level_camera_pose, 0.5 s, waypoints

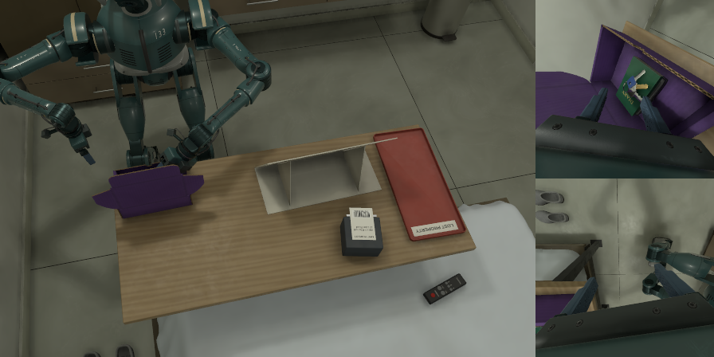R -578 1422 932, 7 100 6, -45 -2 90, 100. L -302 1395 807, -66 66 -36, 58 75 31, 58. Base. Camera 2283, 3 86 50, 100 -4 0
R355855483507600506455498590100 L424849452434566464558575531058 B500500500

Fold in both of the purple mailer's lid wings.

L430836459434566464558575531058
